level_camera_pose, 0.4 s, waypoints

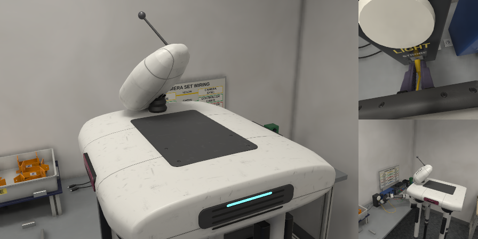R -312 781 1439, -28 75 60, 91 -1 42, 11. Base. Camera 838, -1 32 95, 100 3 0
R422695610472575560591499542011 B500500500

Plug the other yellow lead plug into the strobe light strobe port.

R421695612472574561590500543000 B500499500
